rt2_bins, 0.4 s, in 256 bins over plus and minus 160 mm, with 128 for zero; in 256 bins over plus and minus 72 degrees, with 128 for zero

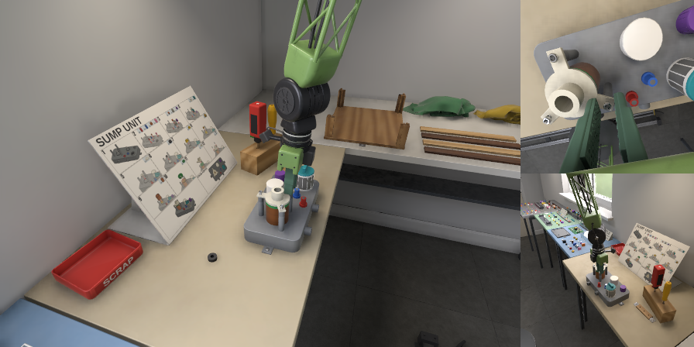R 745 -28 103, 6 2 -100, 36 -93 0, 19. Camera 387 480 546, 56 -63 -53, -75 -66 -2

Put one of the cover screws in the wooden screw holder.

0 128 128 127 128 128 129 255
